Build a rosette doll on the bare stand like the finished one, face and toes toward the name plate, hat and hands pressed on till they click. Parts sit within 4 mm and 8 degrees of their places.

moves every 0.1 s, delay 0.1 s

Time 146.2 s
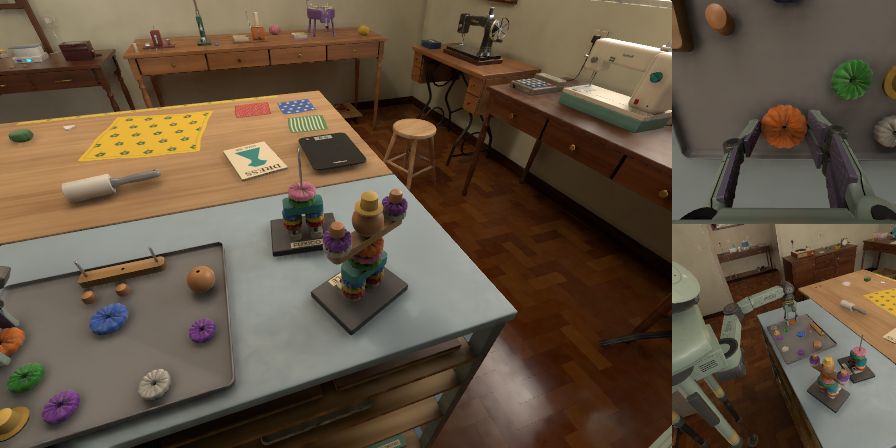C540 R361616315500600500531500405056e398565233

hold
hold
R501495500
R502486501
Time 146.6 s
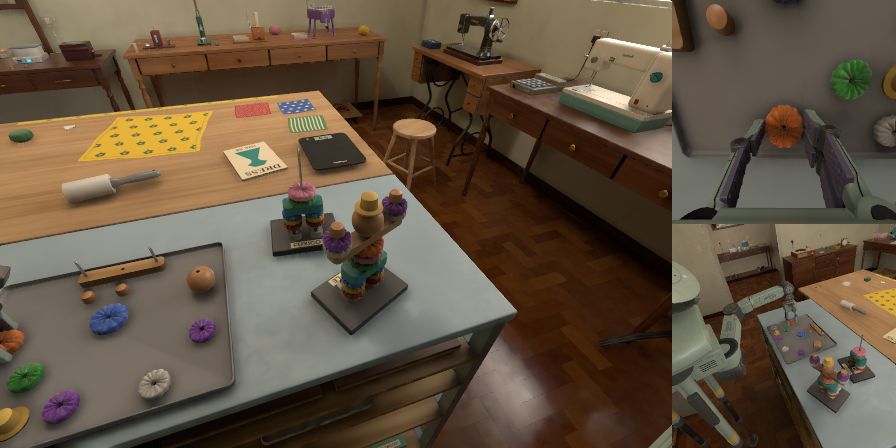C540 R361615315500600500531500405044e398565233

R511477507
R525472515500500500492
R537472522
R545471528
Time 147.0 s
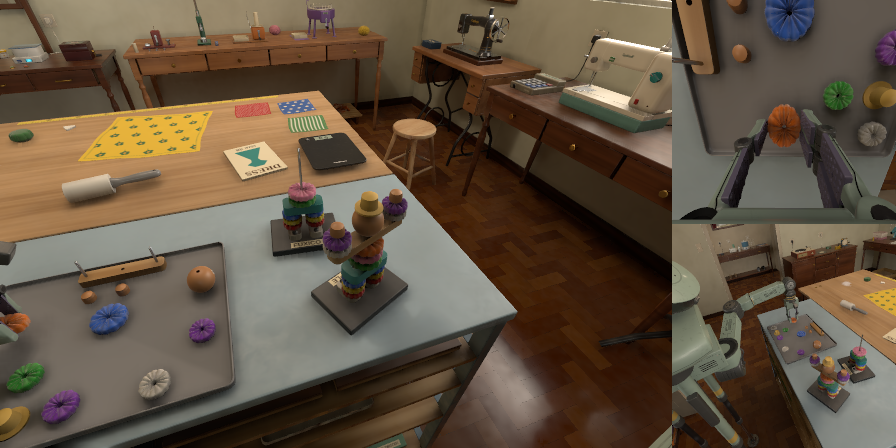C540 R371604321500600500531500405041e399559237

R548473529
R550475529500500499505
R550476530
R551476531500500499506
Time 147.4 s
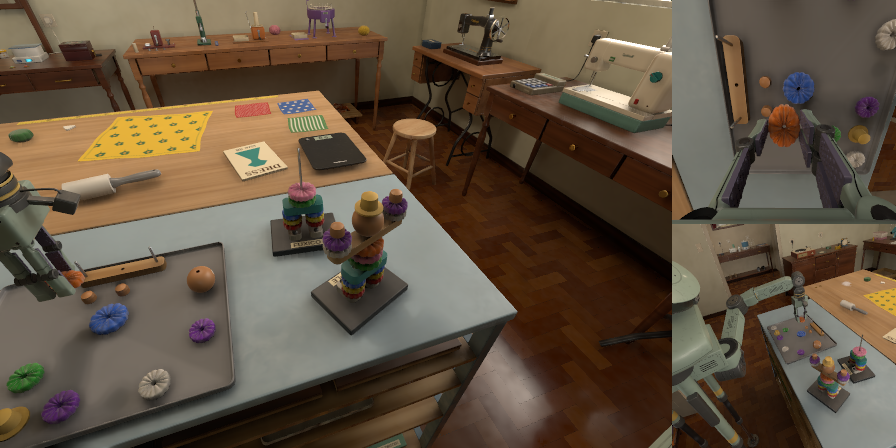C540 R392593334500600500532500405039e401552246

R551477531
R552477531
R550478530
R551478530
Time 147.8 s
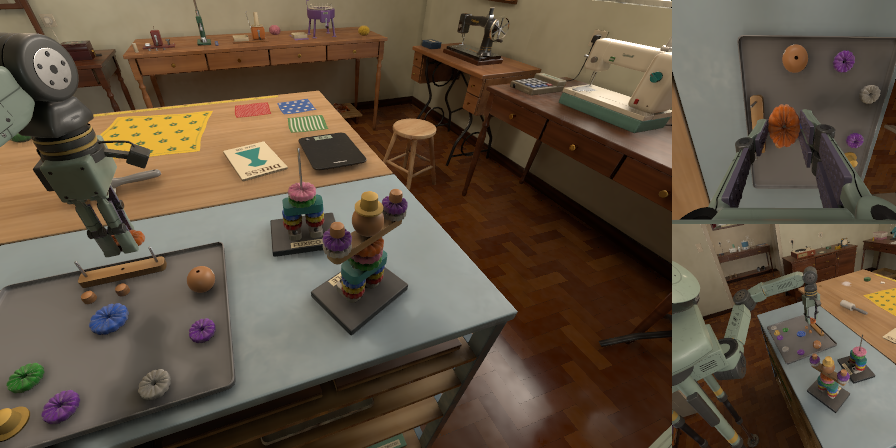C540 R414583347500600500532500405039e406545260

R551478531
R550479530
R551479531
R552479531
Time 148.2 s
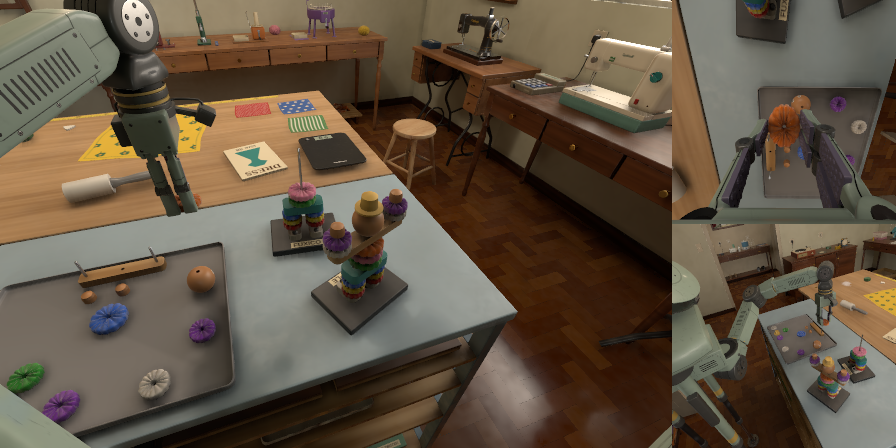C540 R436574360500600500532500405039e414538277

R553479531
R552479531
R549481529
R545482527
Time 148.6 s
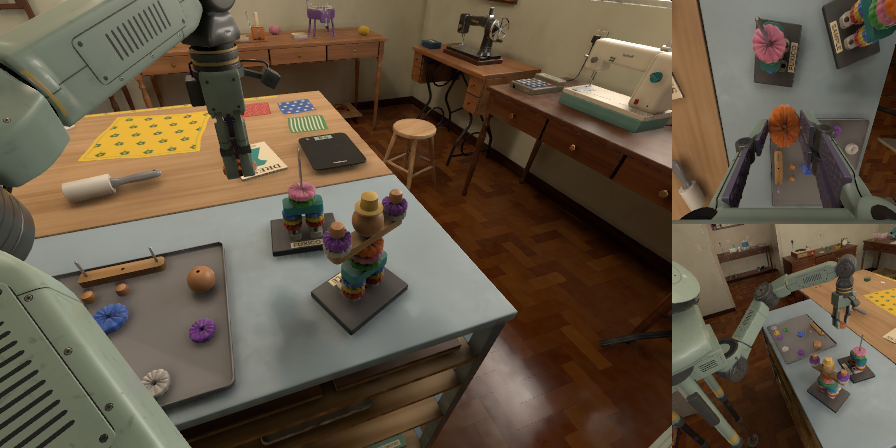C540 R459565373500600499532499405039e429534294

R535486522
R525490515
R514495508
R505498503
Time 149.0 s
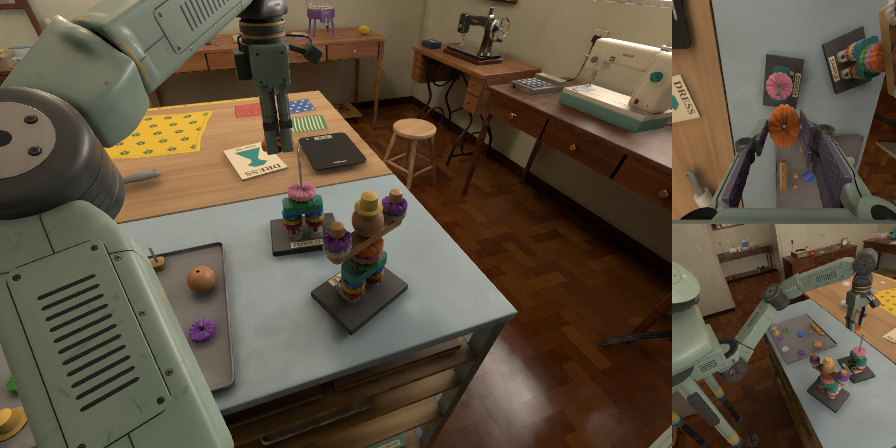C540 R470560380500600500532500405039e439532302

hold
R500500500
hold
hold
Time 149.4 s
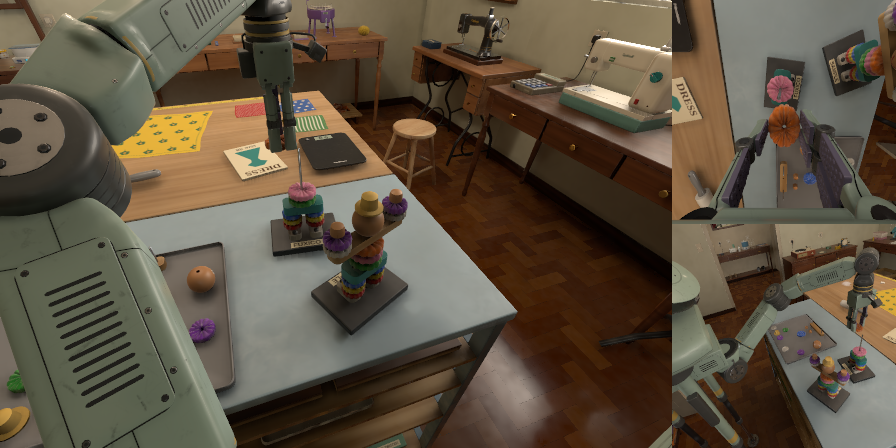C540 R471560380500600500532500405039e439532302

hold
hold
R510501506
R519503512
R518504511
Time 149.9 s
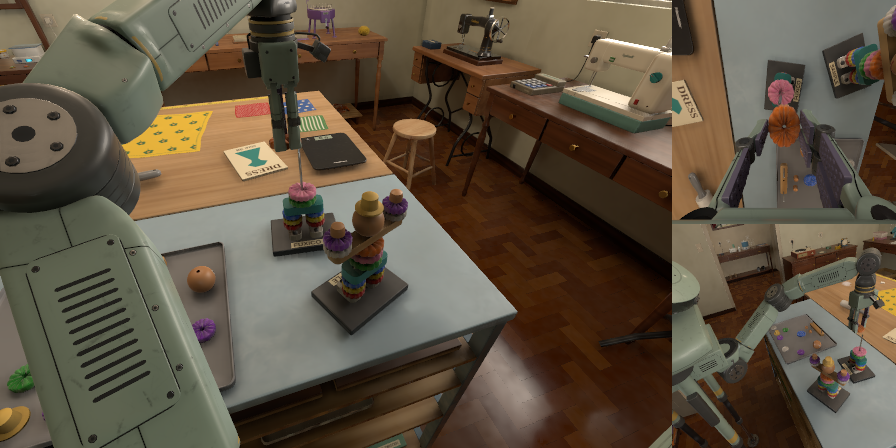C540 R475561383500600500532500405039e443533305

R510505507
R504506502
R502509501
R500516500
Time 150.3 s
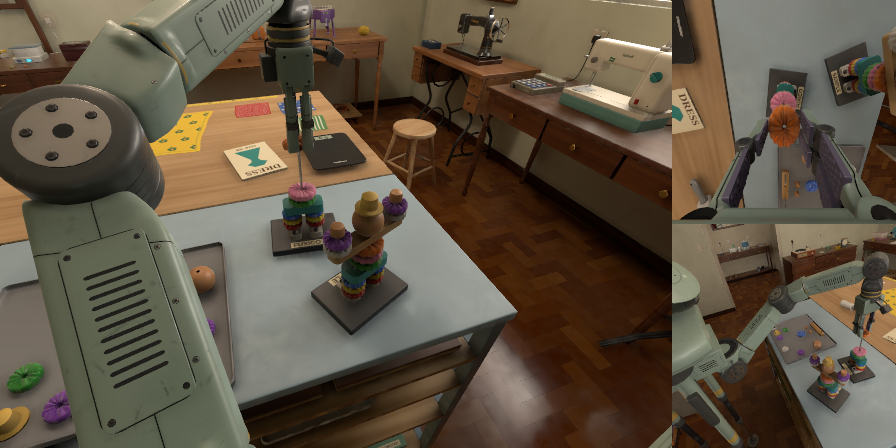C540 R478564385500600500532500405039e444534307

R499523500
R499528500
R500528500500500500490
R500529500500500500490e490508498
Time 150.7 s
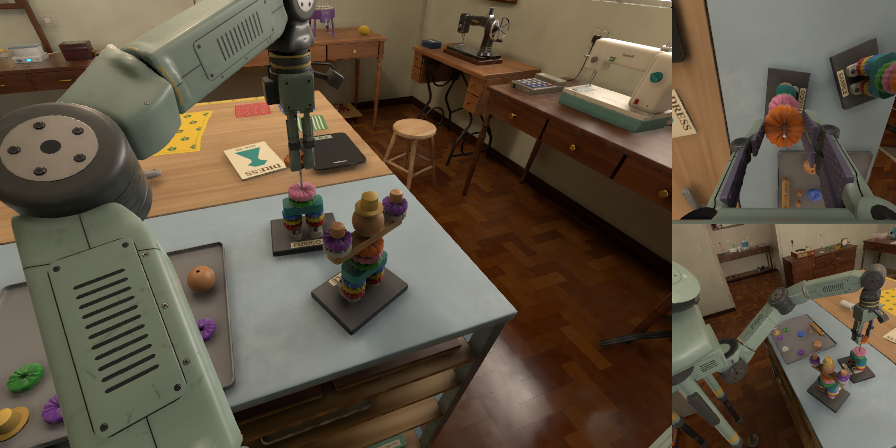C540 R477575385500600500532500405049e439538307

R500529500
R500523500
R500517500
R500508500
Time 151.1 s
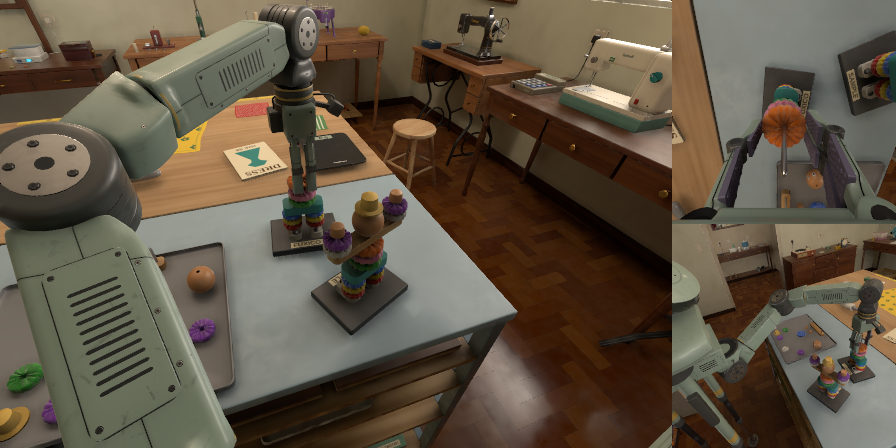C540 R477585385500600500532500405054e436541306

hold
hold
R500500500500500500511
hold
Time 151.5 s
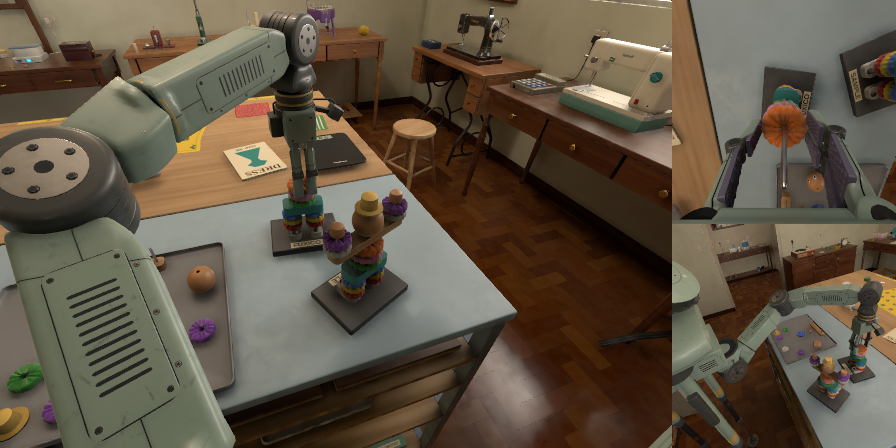C540 R477586385500600500532500405057e436542306

hold
hold
R499498499
R494488498
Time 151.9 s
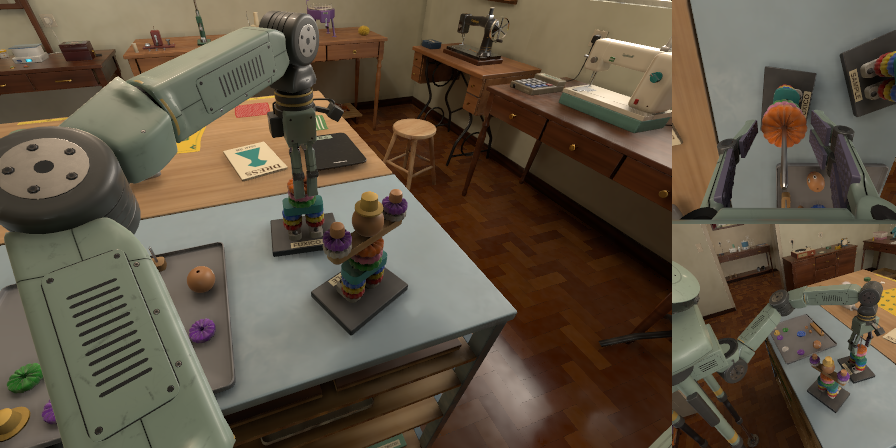C540 R477585385500600500532500405066e436542306

R485478495
R468476489
R452482483
R442491479
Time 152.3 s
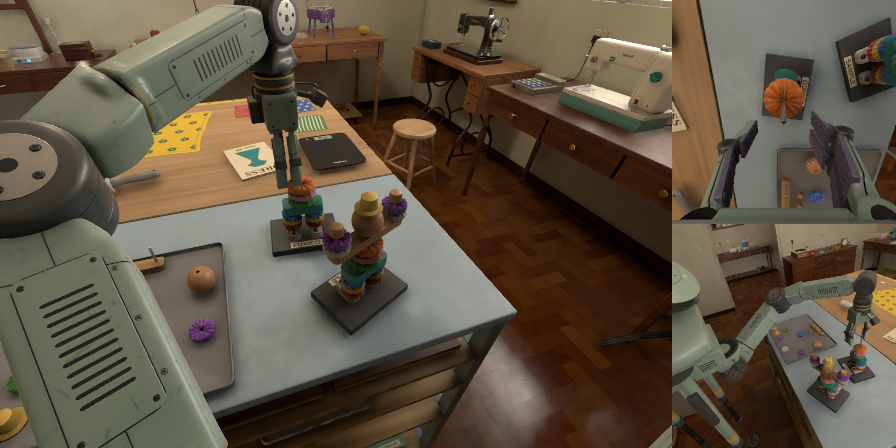C540 R464577380500600500532500405066e430538299

R442498479
R440504478
R441509478
R441515479
